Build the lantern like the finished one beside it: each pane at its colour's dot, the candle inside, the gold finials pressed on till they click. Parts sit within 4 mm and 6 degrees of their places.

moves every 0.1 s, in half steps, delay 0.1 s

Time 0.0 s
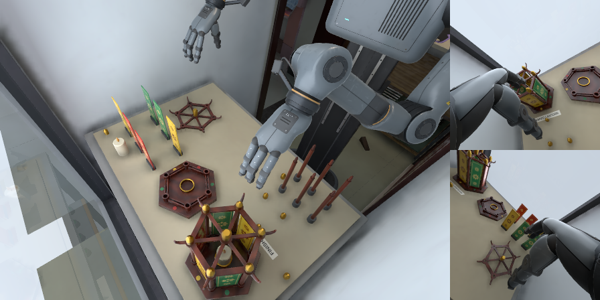C552 R490612446501600500433501426096t517487622i529606624m506607625r482607621e560579535 L527608332500600500568500573096t517513622i529394623m506393625r482393621e622604359

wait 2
Lr501511502
Lr504542495
Lr505563468
Lr503550450
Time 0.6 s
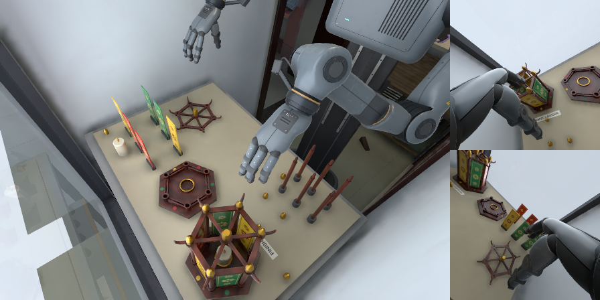C552 R490612446501600500433501426096t517487622i529606624m506607625r482607621e560579535 L527608332500600500568500573096t517513622i529394623m506393625r485424620e622604359

Lr501523457
hold
Lr500501493
Lr500499495
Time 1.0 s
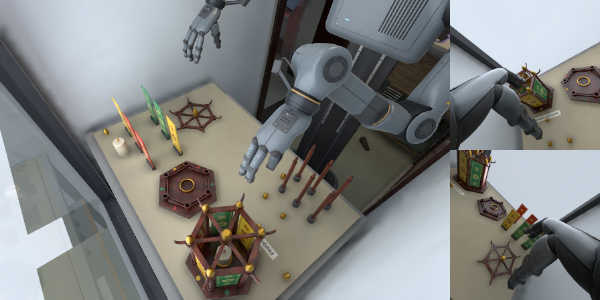C552 R490612446501600500433501426096t517487622i529606624m506607625r482607621e560579535 L527608332500600500568500573096t517513622i529394623m506393625r487461571e622604359

hold
Rr501490501
Rr504458495
Rr505437468
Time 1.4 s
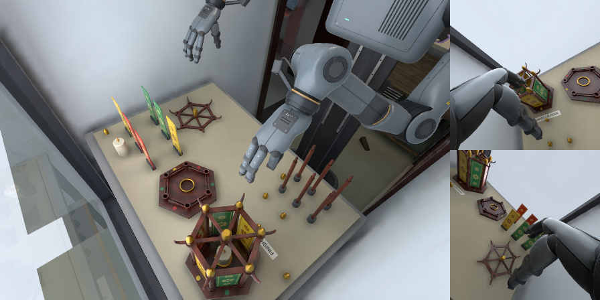C552 R490612446501600500433501426096t517487622i529606624m506607625r483599622e560579535 L527608332500600500568500573096t517513622i529394623m506393625r487460567e622604359

Rr503450449
Rr501478455
hold
Rr500500492
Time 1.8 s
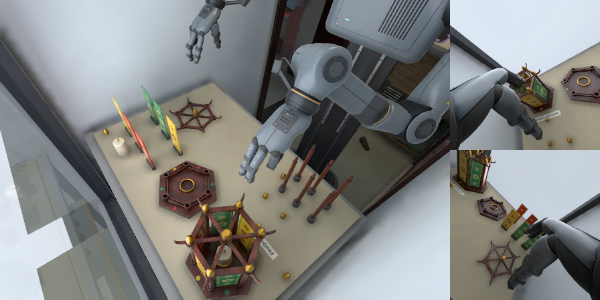C552 R490612446501600500433501426096t517487622i529606624m506607625r487540571e560579535 L527608332500600500568500573096t517513622i529394623m506393625r487460567e622604359

hold
R500504498
R501516494500496500500e501514494
R506538485500490498500e501536480
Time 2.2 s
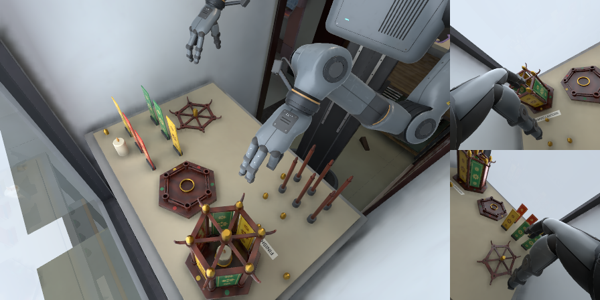C552 R490613446501600501433501426096t517487622i529606624m506607625r487540567e560579535 L527608332500600500568500573096t517513622i529394623m506393625r487460567e622604359

R511560470501482496500e501556469
R522578450501474496500e499568458
R533588428500466498500e499574445
R546586410498462498500e500576435
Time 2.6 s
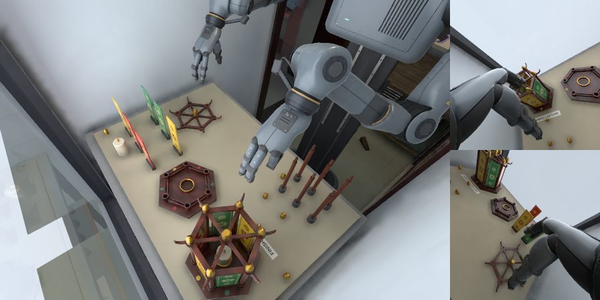C552 R494628438503600501446503416096t517487622i529606624m506607625r487540567e560590528 L527608333500600500568500573096t517513622i529394623m506393625r487460567e622604359

R555574400498460500500e497568432
R556556404498462502500e496556438
R548538421496468503500e498540450
R533522450498480502500e499524468
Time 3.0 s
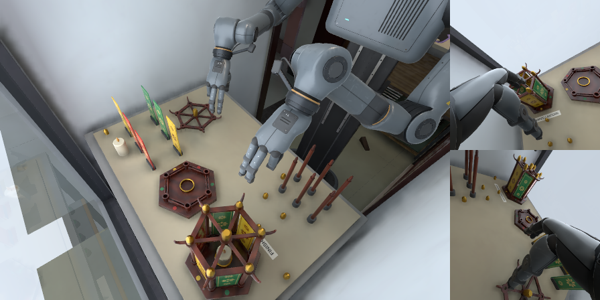C552 R506642417502600501472502404096t517487622i529606623m506607625r487540567e559605514 L527608332500600500568500573096t517513622i529394623m506393625r487460567e622604359

R515508479498492500500e500510486
hold
hold
R500500502500500500500
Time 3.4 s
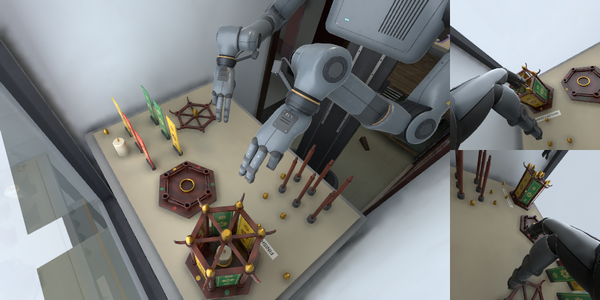C552 R509644413502600500479501402096t517487622i529606623m506607625r487540567e559608510 L527608332500600500568500573096t517513622i529394623m506393625r487460567e622604359

hold
B494500496
B481500487
B465501475
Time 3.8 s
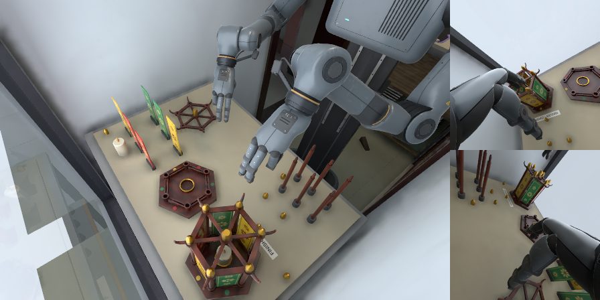C552 R509645414502600501478501402096t517487622i529606623m506607625r487540567e560608511 L527609333501600501568499573096t517513622i529394623m506393625r487460567e622604360

B453502466
L509488517 B446502462
R506494509 B444502463
B447502465
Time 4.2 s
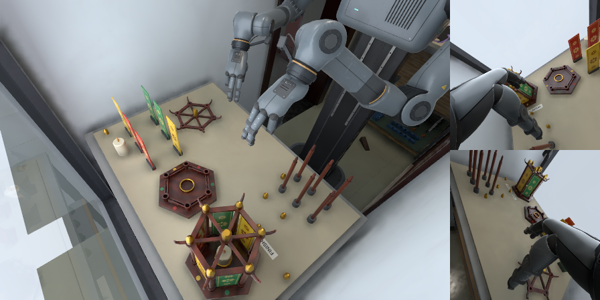C552 R522644443502600500468500405096t517487622i529606623m506607625r487540567e579608530 L532608361500600500576500565096t517513622i529394623m506393625r487460567e628604374

L498506490 B456501471
B469501480
B484500490
R495504493 L495504493 B499500492
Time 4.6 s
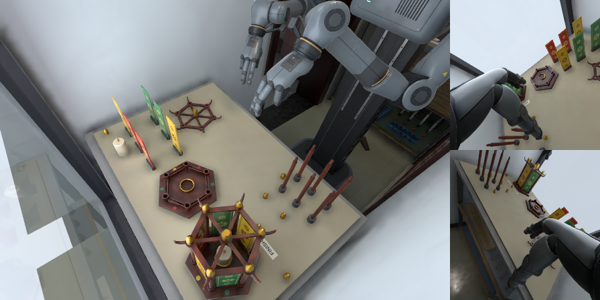C552 R535644464501600499460500408096t517487622i529606623m506607625r487540567e601608548 L538608381500600500581500559096t517513622i529394623m506393625r487460567e635604388

B512500482
L491506493 B522499463
R494504499 B530499445
R497502507 L493502507 B535498437
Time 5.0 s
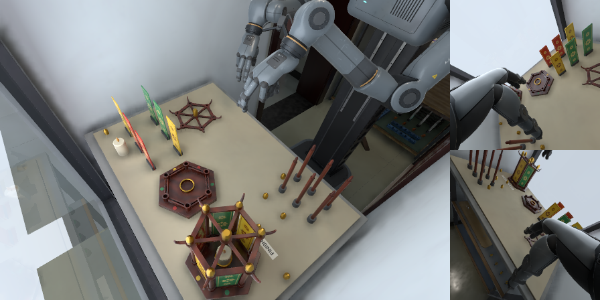C552 R529644468502600500454501411096t517487622i529606623m506607625r487540567e603608549 L526608386500600500585500553096t517513622i529394623m506393625r487460567e628604388

B537498436
B534498441
B527499454
L506498497 B518499470
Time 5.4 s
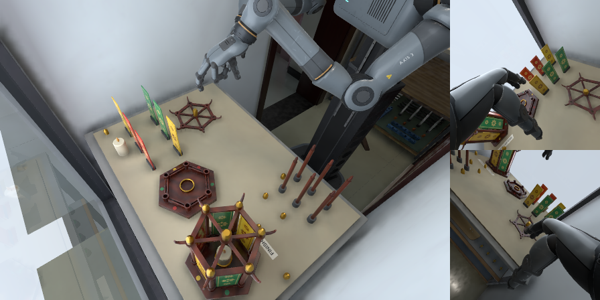C552 R517645485502600499438501421096t517487622i529606623m506607625r487540567e605608550 L499609404501600500593499537096t517513622i529394623m506393625r487460567e599604387

R506496499 B509500489
R506496497 L510494498 B507500509
B514500529
L499502492 B525501546
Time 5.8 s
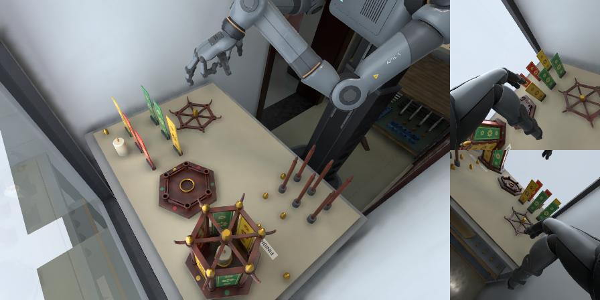C552 R514644486501600499437500423096t517487622i529606623m506607625r487540567e604608550 L495608406500600500594500535096t517513622i529394623m506393625r487460567e590604387

R491504491 L490508487 B533502558
B537502563
B537502561
B533502554
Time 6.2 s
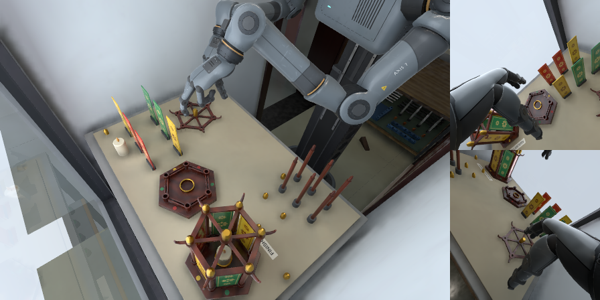C552 R497645456502600500451501413096t517487622i529606623m506607625r487540567e578608538 L492609374501600500586499551096t517513622i529394623m506393625r487460567e591605375

B525501542
B515500523
L503496508
R502500510 L502496510
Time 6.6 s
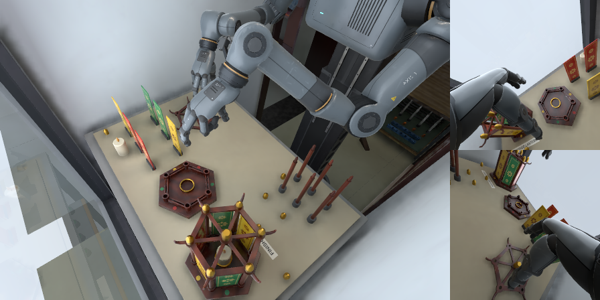C552 R490644437502600500461501408096t517487622i529606623m506607625r487540567e557608525 L494609355501600501580499560096t517513622i529394623m506393625r487460567e592605365

hold
R502498502
hold
hold
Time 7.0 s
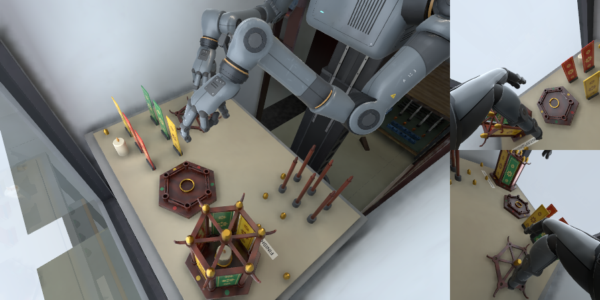C552 R491644439502600500461500408096t517487622i529606623m506607625r487540567e558608525 L494608357500600500581500559096t517513622i529394623m506393625r487460567e592604365

hold
hold
hold
hold
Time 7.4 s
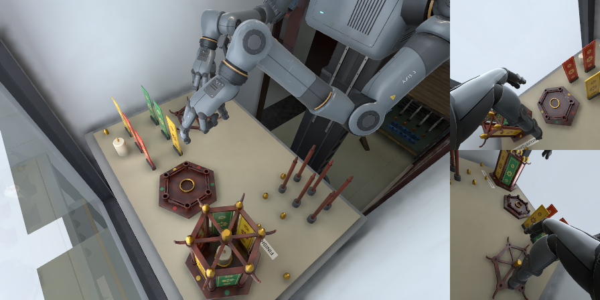C552 R490644439502600500461501408096t517487622i529606623m506607625r487540567e558608525 L494608357500600500580500559096t517513622i529394623m506393625r487460567e592605365

Rt500504501i500496501m500496500 L518506497500496500500t500496501i500504501m500504500e517506489
Rt500510502i499491501m500490500 L540512496500492500500t500490502i499509501m500510500e533516489
Rt500510501i499489501m500488500 L568520493500486500500t500490501i499511501m500512500
Rt500512501i499488500m500488500 L588524494500482500500t500488500i499512500m500512500
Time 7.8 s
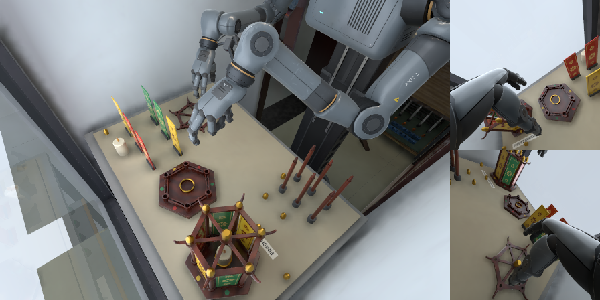C552 R490644439502600500461501408089t517494623i528599625m506600625r487540567e558608525 L500610356500600500578500563089t517506623i528401625m506400625r487460567e595606364

Rt500512500i499489500m500488500 L598528494500480500500t500488500i499511500m500512500
Rt500511500i499489500m500488500 L602530492500480500500t500488500i499511500m500512500
Rt500511500i499489500m500488500 L604532492500480500500t500486500i499511500m500512500
Rt500512500i499489500m500488500 L604532492498478500500t500487500i499511500m500512500
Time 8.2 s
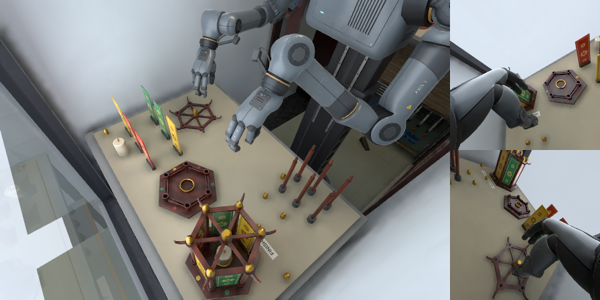C552 R490644439502600500461501408060t517508624i527584625m506585625r487540567e558608525 L521616355499600500568501574059t517491624i527416625m506416625r487460567e612615367

Rt500510500i499488500m500488500 L604530492498478498500t500489500i499512500m500512500e594518515
Rt500509500i500495500m500495500 L602528494500480498500t500491500i499511500m500511500e596512515
Rt500502500i500495500m500495500 L600528492500480498500t500493500i499506500m500505500
Rt500503500 L592528491500480498500t500498500i500503500m500503500
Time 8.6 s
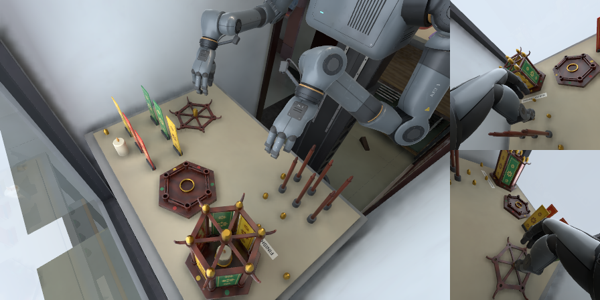C552 R490644439502600500461501408036t517520624i526573625m506573625r487540567e558608525 L543623353499600499555501583031t517478624i526430625m506430625r487460567e633619371

Rt500500499i500499500m500499500 L572522495500484500500t500501500
Rt500510498i500495499m500496499r500500499 L546514497500490500500t500495499i500504499m500505499r500500499
Rt500502500i500499500m500499500r500501500 L522508497t500498500i500501500m500501500r500499500
Rt500505499i500497499m500497499r500500499 L506506499500498498500r500500501
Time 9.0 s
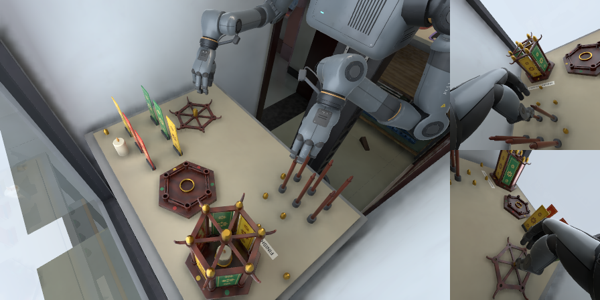C552 R490644439502600500461501408028t517525623i525569624m506569624r487540566e558608525 L557627352498600499547502588025t517474623i525433624m506434624r487460566e650619376

Rt500498501i500502500m500501500r500500501 Li500498500r500500501
Li500499500m500499500
hold
hold
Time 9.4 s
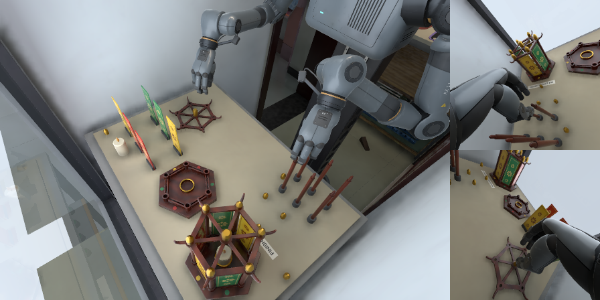C552 R490644439502600500461501408029t517524624i526570624m506569624r487540567e558608525 L557627352499600499546501589026t517475624i525432625m506432625r487460567e650619377

L498516502
L496534503t500497500i500503500m500503500
L498548502t500495500i500505500m500505500
L501554504t500497500i500503500m500502500
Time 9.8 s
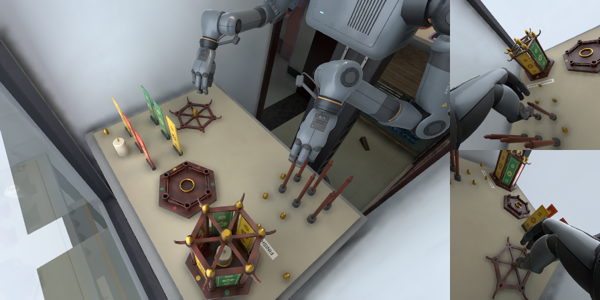C552 R490644439502600500461501408030t517524624i526570624m506569624r487540567e558608525 L557632352499600499546501589023t517473624i525433625m506434625r487460567e652619377

L500550502t500495499i500503499m500502499r500500499e520494501
L500538500t500499500i500502500m500502500
L500522500t500497499
Lt501492498i500504499m500504499r500500498
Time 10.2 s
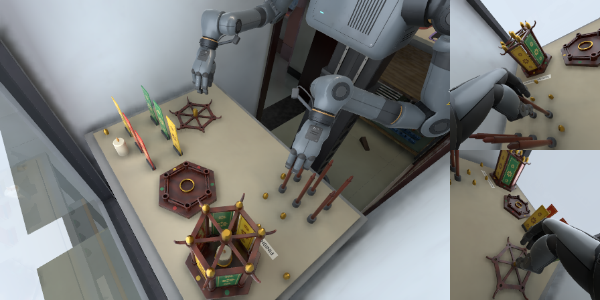C552 R490644439502600500461501408030t517524624i526570624m506569624r487540567e558608525 L557642353499600499546501589016t517469623i525437625m506437624r487460566e656618378

Lt500500501i500501500m500501500r500500501
Lt500501501i500502500m500502500r500500501
Lt499499501i500503501m500503501
Lt500496500i500504500m500504500
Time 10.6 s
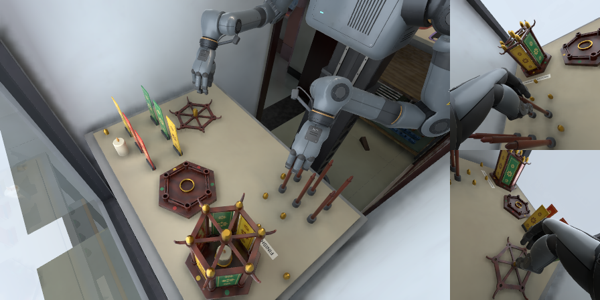C552 R490644439502600500461501408030t517524624i526570624m506569624r487540567e558608525 L557642353499600499546501589012t517467624i525439625m506439624r487460567e656618378

Lt500495500i500505500m500505500
Lt500495500i499506500m500505500
Lt500499500i500501500m500501500
Lt501493497i500503498m500502498r500500499
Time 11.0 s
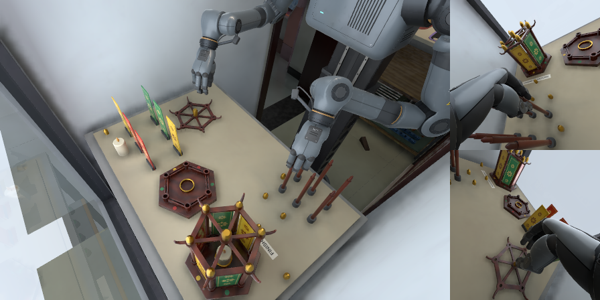C552 R490644439502600500461501408030t517524624i526570624m506569624r487540567e558608525 L557642353499600499546501589004t517465624i524444626m506444625r487460567e656618378

Lt501487495i500505497m500504497r500500497
Lt502484494i499507497m500507496
L500498500r500500497
L500492500r500500497
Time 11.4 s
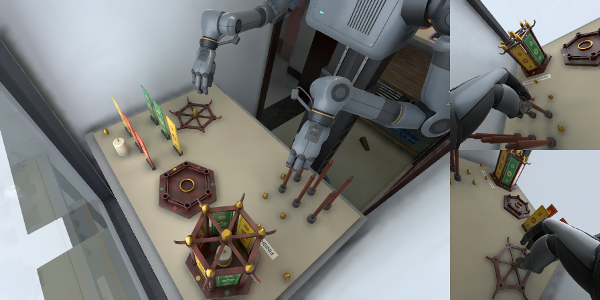C552 R490644439502600500461501408030t517524624i526570624m506569624r487540567e558608525 L557642353499600499546501589002t517462623i524444624m506443624r487460564e656618378

L500478500r500500497
L498464500r500500497
L492456499500504500500
L481456497500508500500r500499497
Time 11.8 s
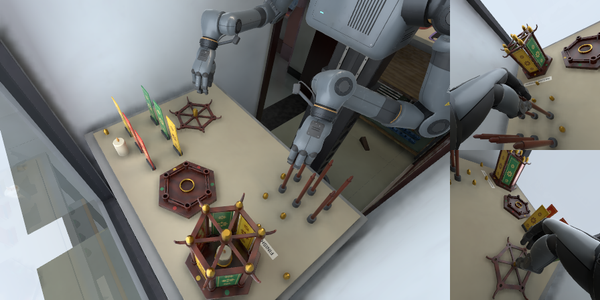C552 R490644439502600500461501408030t517524624i526570624m506569624r487540567e558608525 L557636353499600499547501589002t517462623i524444624m506443624r487460560e655618378

L450464494500510500500
L421476490500514500500
L403486489500516500500r500499498e411500465
L395494488500516500500e409494466
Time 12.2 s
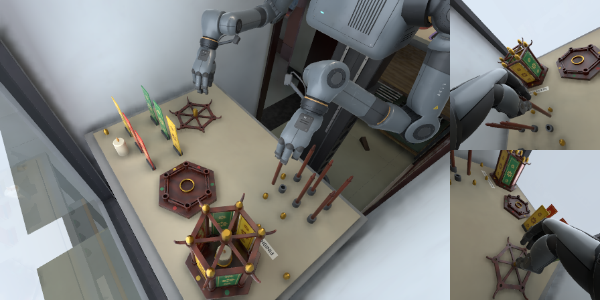C552 R491644439502600500461501408030t517524624i526570624m506569624r487540567e558608525 L547630352499600499553502585002t517462623i524444624m506443624r487459558e642620374

L395496488500514502500e412490471
L395496488500514502500
L395496488498516502500
L395496488498516502500
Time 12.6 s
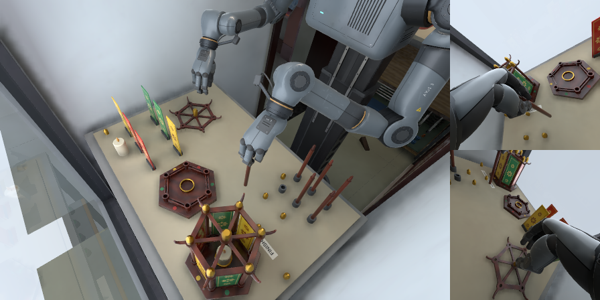C552 R490644439502600500461501408030t517524624i526570624m506569624r487540567e558608525 L521629349499600499564501577002t517462623i524444624m506443624r486458556e622617367

L395498488500514502500e424468478
L395498488500516502500e427454461
L395498488501516504500e428450465
L397496486501514504500e427444471
